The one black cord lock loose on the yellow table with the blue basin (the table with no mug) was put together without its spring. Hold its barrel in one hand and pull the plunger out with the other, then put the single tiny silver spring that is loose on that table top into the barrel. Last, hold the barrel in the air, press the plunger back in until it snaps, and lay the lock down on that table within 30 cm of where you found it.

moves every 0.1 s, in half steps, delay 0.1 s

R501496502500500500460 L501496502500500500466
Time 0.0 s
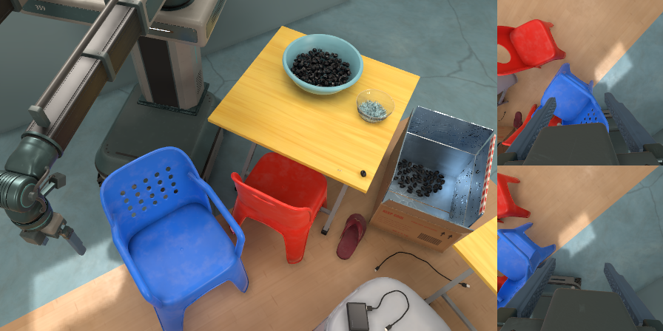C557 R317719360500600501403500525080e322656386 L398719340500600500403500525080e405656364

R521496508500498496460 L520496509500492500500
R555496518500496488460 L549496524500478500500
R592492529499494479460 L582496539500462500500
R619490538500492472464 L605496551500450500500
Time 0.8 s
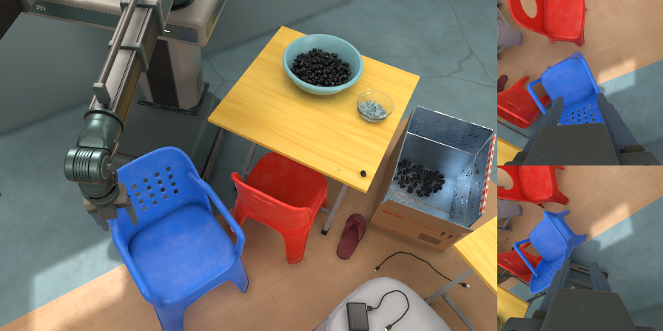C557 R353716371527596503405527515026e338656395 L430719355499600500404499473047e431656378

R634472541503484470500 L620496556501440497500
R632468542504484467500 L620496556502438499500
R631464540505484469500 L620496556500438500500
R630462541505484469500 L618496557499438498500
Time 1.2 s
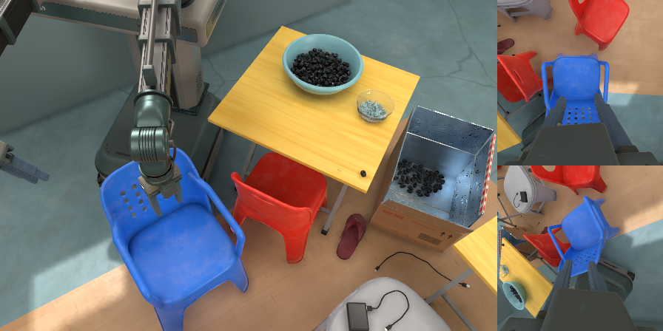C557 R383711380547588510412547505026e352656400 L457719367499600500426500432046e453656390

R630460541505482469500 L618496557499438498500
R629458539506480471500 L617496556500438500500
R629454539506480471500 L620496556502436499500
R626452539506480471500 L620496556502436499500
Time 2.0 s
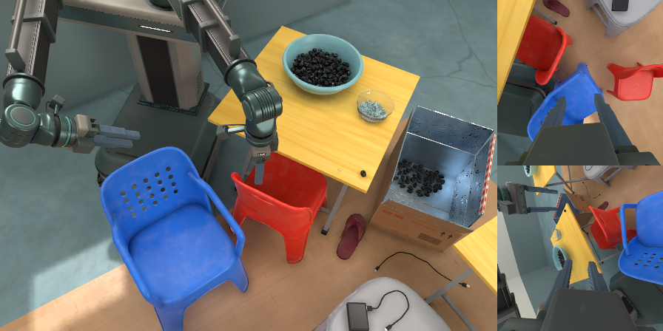C557 R439693397572559536440579489026e386656400 L510719390499600500515500401046e496656413

R621446539510476473500 L618496557499436498500
R620444540510476473500 L618496557499436498500
R619442538511476475500 L618496557502438499500
R618442537511476475500 L617496556502438499500
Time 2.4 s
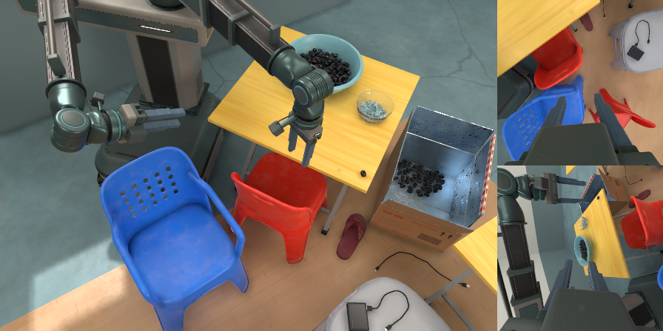C557 R466683406573542553459590486026e408656397 L536719402499600500559500420046e518656422

R618442537513476476500 L617496556499438498500
R616442538513476476500 L618496557499438498500
R616442538513476476500 L618496557502440499500
R616442538513476476500 L618496557502440499500
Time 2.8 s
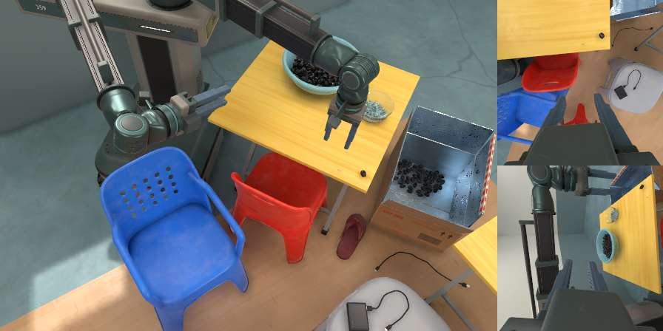C557 R492671413568524570478597489026e434656393 L562719414499600499590500456046e541656431

R616442538514476477500 L618496557500440500500
R613442537514476477500 L618496557499442498500
R596450531512480481500 L599496548501452497500
R567462523511486487500 L569496533502466499500
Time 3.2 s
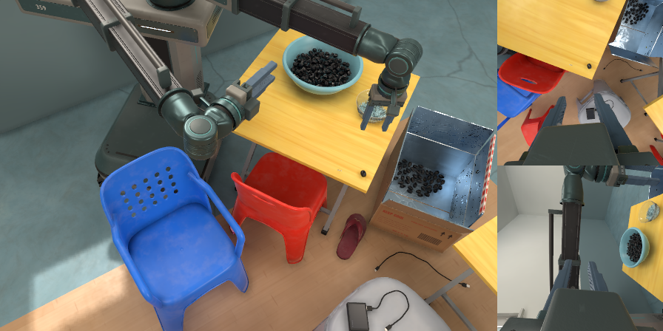C557 R518660421556506583495600496026e463656390 L588719426500600499600500498046e565656440

R533476513 L536494518502482499500
R510488505502498496500 L512494509
L500494504499500498500
R498494501500500500500
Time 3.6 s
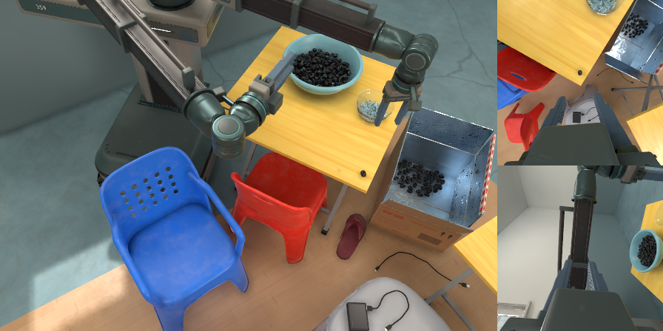C557 R525657423552500586500600500026e475656390 L596719429500600500599500510046e574656443

hold
R498496501 L497494499500500500500
R497496502
L498494501
R497494502
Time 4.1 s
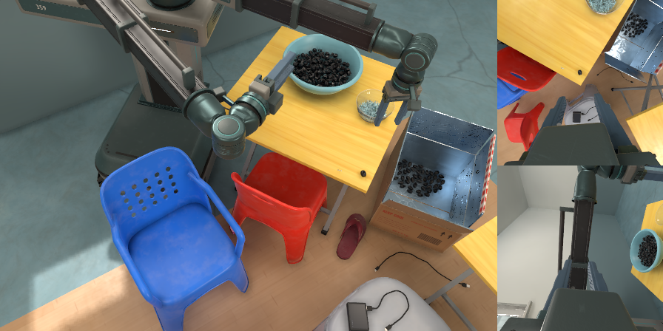C557 R525656423552500586500600500026e475656390 L595719429500600500599500510046e574656443

hold
R497496502500500500500
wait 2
R499500503 L499500503
R499510503e503514501 L498508501e502514499
R499520503e502524499 L498518501e502524499
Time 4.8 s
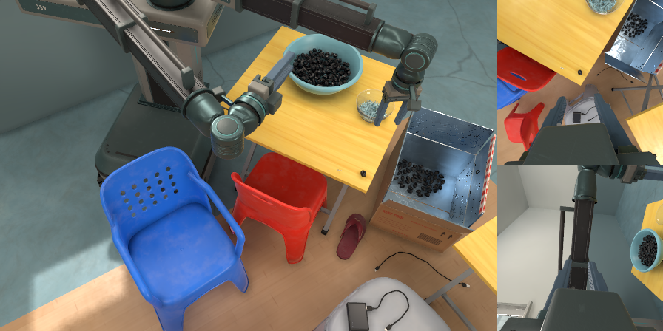C557 R524657423552500586500600500026e475656390 L595719429500600500599500510046e574656443

R498528501e502534499 L498528501e502534499
R498538501e502540499 L498536501e502540499
R498546501e502544499 L498546501e502544499
R498552501e502544499 L498552501e503544498
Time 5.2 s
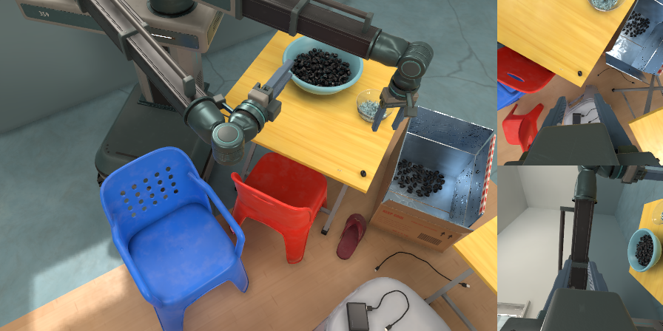C557 R524663423552500586500600500026e475663390 L595726429500600500599500510046e574663443

R499550503e502544499 L499552503e503544498
R499548503e502544499 L501552502e503544498
R498544504e502544499 L501552502e503544498
R497546502e502544499 L498554501e502544499
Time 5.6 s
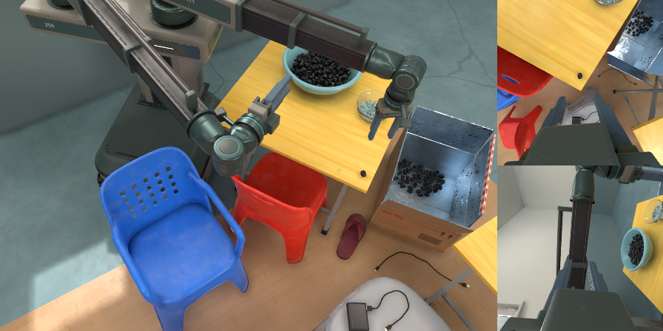C557 R525675423552501585499600499026e475673390 L595736429500600500599500510046e574673443

R498546501e502544499 L498552501e502544499
R498544501e503544498 L498552501e502544499
R498544501e502544499 L498552501e502544499
R498544501e502544499 L498552501e502544499
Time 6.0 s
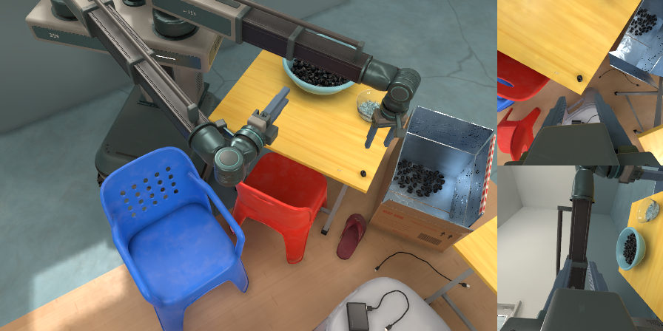C557 R524685423552501585499600499026e475683390 L595746429500600500599500510046e574683443

R498544501e502544499 L498552501e502544499
R499546503e502544499 L498554501e502544499
R499546503e503544501 L498552501e502544499
R499546503e502544499 L501552502e502544499
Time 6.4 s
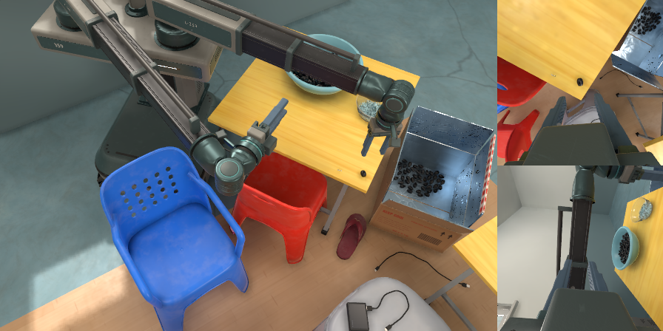C557 R524695423552501585499600499026e475693390 L595756429500600500599500510046e574693443

R498546501e502544499 L501552502e502544499
R498544501e502544499 L498552501e502544499
R498542501e502544499 L498552501e502544499
R498542501e502544499 L498550501e502544499
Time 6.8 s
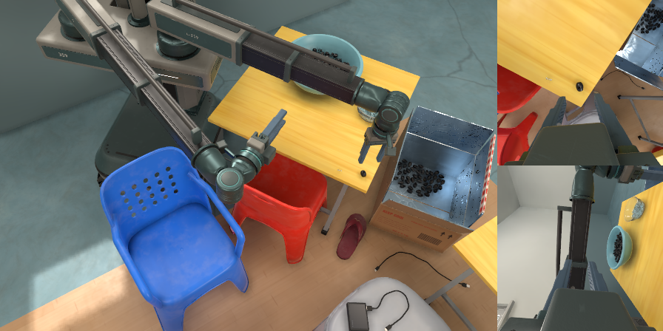C557 R524705423552501585499600499026e475703390 L595766429500600500599500510046e574703443

R498544501e502544499 L499550503e502544499
R498538501e502544499 L498544501e502544499
R499530503e502540499 L500536500e502540499
R499518503e502528499 L500522500e502528499
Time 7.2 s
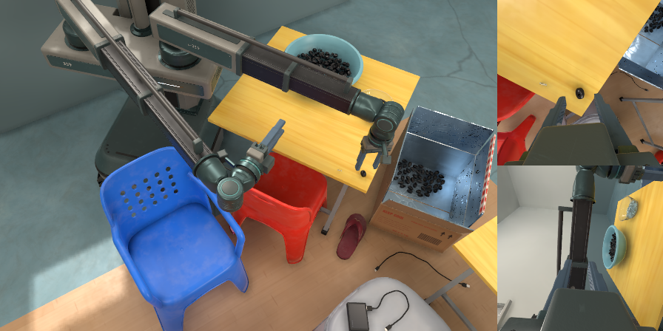C557 R524714423552501586499600500026e475713390 L595776429500600500599500510046e574713443

R499506503e502512499 L499506503e502512499
R498498501
L498494501
hold
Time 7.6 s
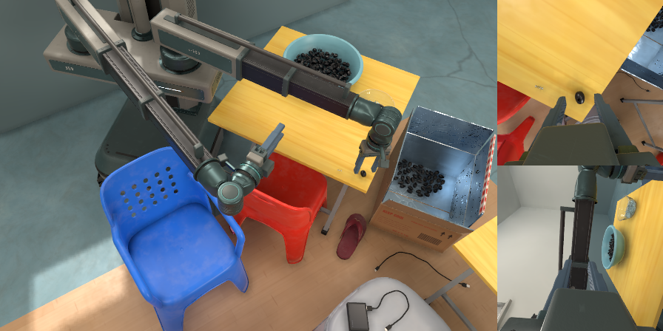C557 R524717423552500586500600500026e475717390 L595780430500600500599500510046e574717443

hold
hold
L499496503500494500488
L498496504500488500500
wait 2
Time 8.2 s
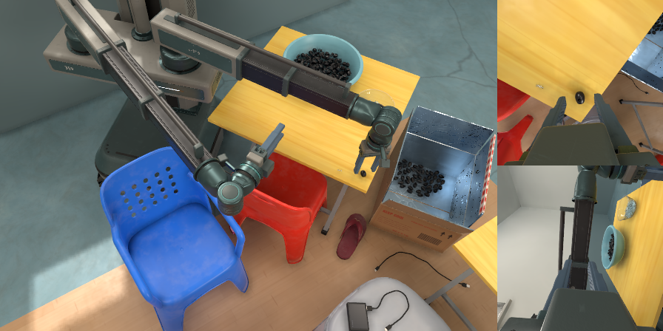C557 R524717423552500586500600500026e475717390 L595780430500600500599500515044e574717443

hold
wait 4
R498500501 L498498501
R498502501 L498500501
R498502501 L500502500
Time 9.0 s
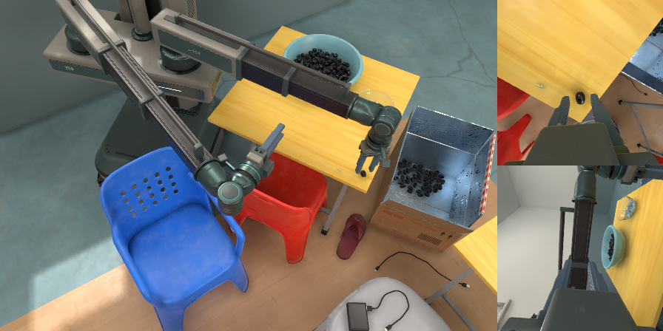C557 R524717423552500586500600500026e475717390 L595780430500600500599500516034e574717443

R499502503 L500502500
R499504503 L499504503
R498504501 L499504503
R498506501 L498504501
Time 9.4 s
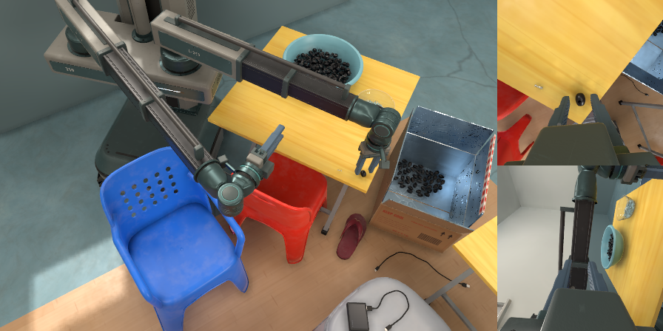C557 R524719423552500586500600500026e475719390 L595782430500600500599500516034e574719443

R498506501 L500504500
R499506503 L500504500
R499504503 L498504501
R498504501 L498504501
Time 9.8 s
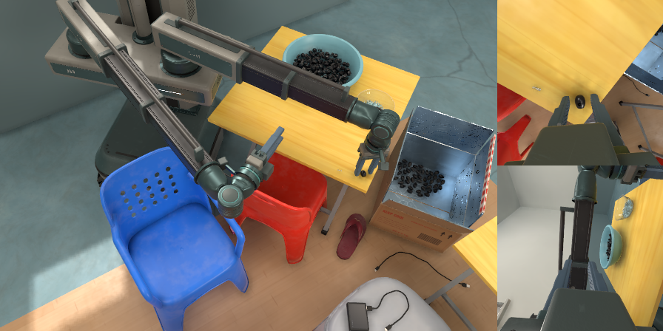C557 R524721423552500586500600500026e475721390 L595784430500600500599500516034e574721443

R498504501 L498502501
R498502501 L500502500
R498496501 L498494501
hold
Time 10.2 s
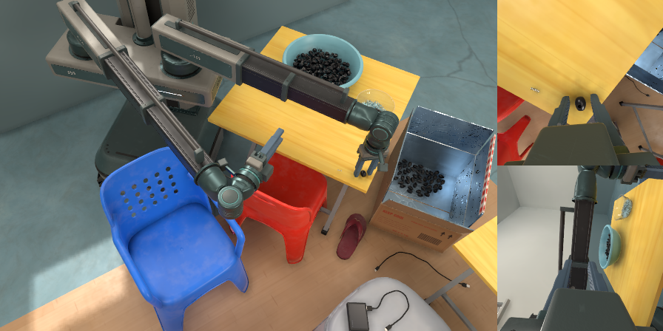C557 R524722424552500586500600500026e475722390 L595785430500600500599500516034e574722443

hold
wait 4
R499494503
L501492502
R498494501
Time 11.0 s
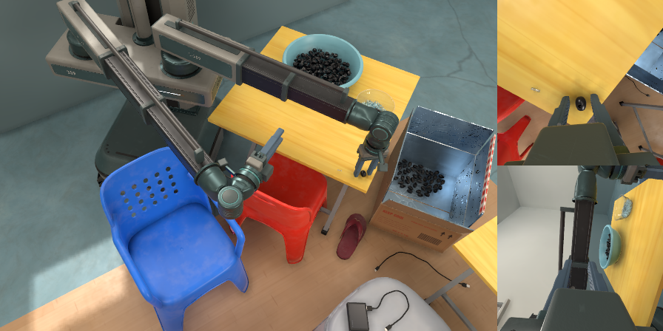C557 R524722423552500586500600500026e475722390 L595785430500600500599500516034e573722443

hold
hold
hold
L498494501500500500480
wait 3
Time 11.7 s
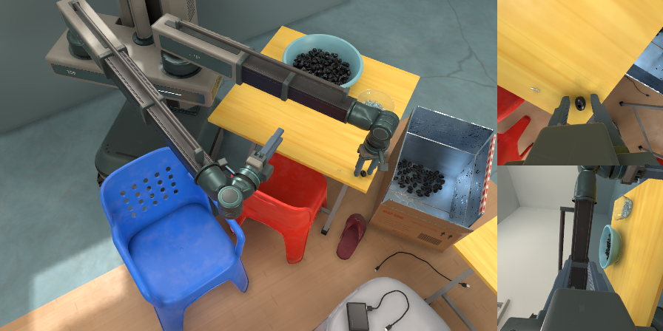C557 R524722423552500586500600500026e475722390 L595785430500600500599500516034e574722443

hold
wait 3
R499494503
R499490503 L500490500
R498488501 L500486500
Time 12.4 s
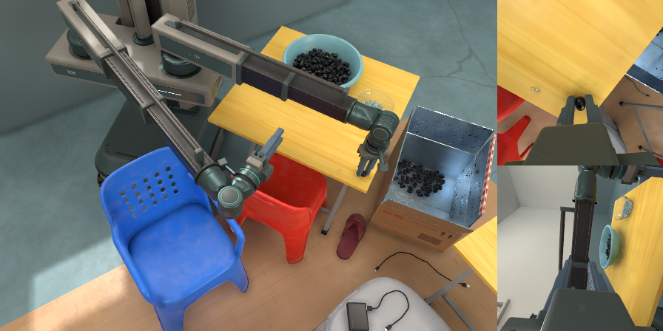C557 R524722423552500586500600501026e475722390 L595785430500600500599500516017e574722443

hold
L498494501
hold
hold
L476494514490512503500
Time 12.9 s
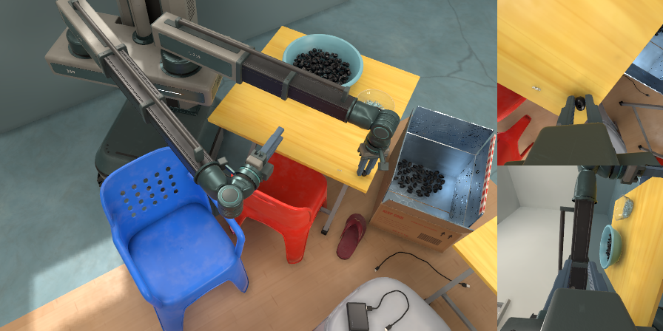C557 R524721423552500586500600500026e475721390 L595784430500600500599500516017e574721443

L449492528479524508500
L426486544467534511500
R499496503 L410480552460542510500
L396472560455542503500
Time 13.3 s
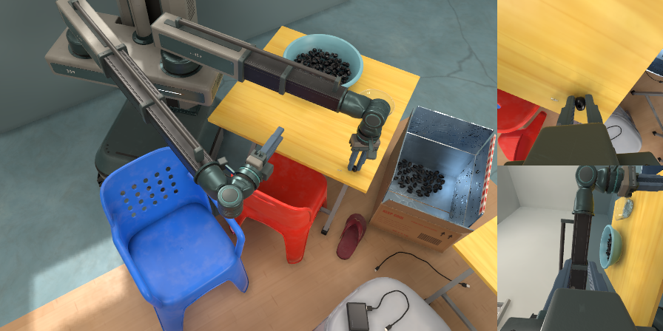C557 R524721423552500586500600500026e475721390 L586783435494599486600506499017e568721456

L390464561452540498500
R503496510 L393458559452538494500
R508496521500498500500 L406452554453536491500
R510496532500496500500 L427446542451536488500
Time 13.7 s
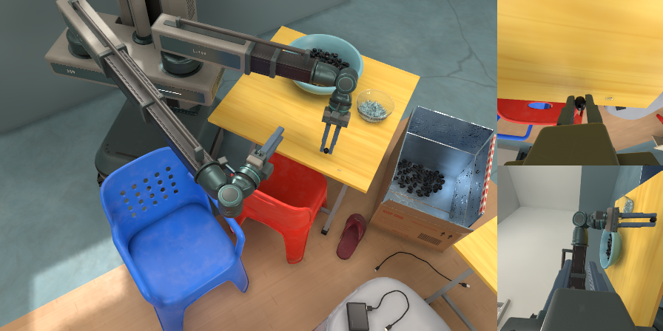C557 R525721424552500585500600500026e475721391 L563777448485589456595500468017e548721484

R511498538 L448440529450538486500
R512498539500496500500 L462436523450536483500
R512498539500496500500 L469434519453534479500
R514498538500496500500 L473432514452532475500
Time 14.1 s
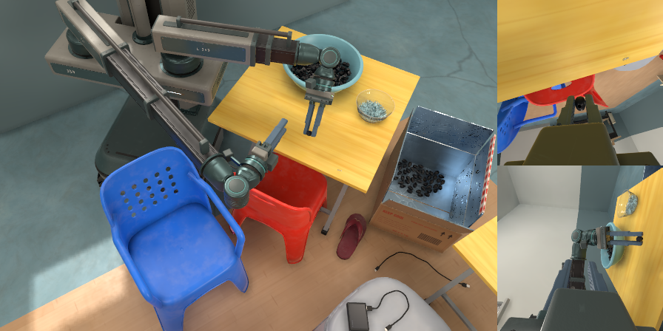C557 R527721432550500587500600500026e479721397 L550764455479570431581474448017e539721503

R514498538500496500500 L480430510453530472500
R513496537500496500500 L486428508452528471500
R511496538 L491428505452526466500
R512498539499496498500 L497428502452524463500
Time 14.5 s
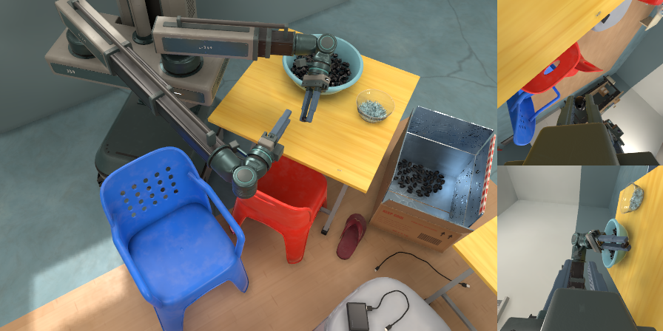C557 R530721440547500588500600500026e483721403 L546750458473547416560440447017e538721513

R512498539 L497428499452522463500
R514496538500496500500 L498428501454520462500
R512496539500496500500 L498428501454518462500
R511498538500496500500 L500430500454518462500
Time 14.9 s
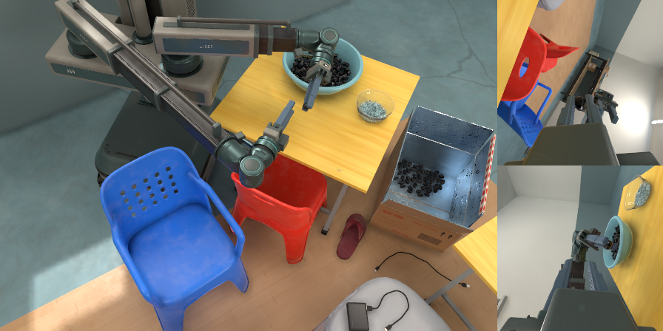C557 R533721448545500590500600500026e487721410 L546736458468524408531411466017e540721517

R511498538500496500500 L497434499454516462500
R514496538500496500500 L497448499464510471500
R512496539500496500500 L498464501477506481492
R511496538500496500500 L498480501488504491492
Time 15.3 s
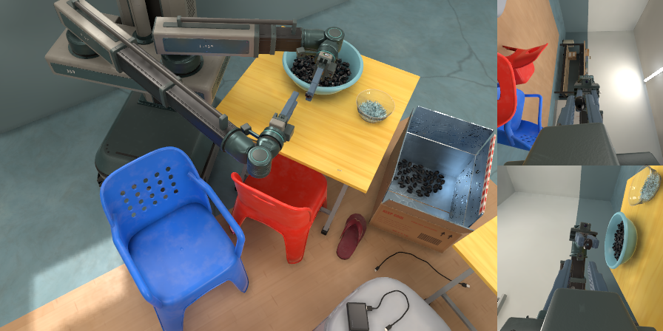C557 R537721457542500591500600500026e491721417 L546723458462503408503400495017e544721517

R513498537500496500500 L498490501496502498492
R510498529500496500500
R504496519
R501496509
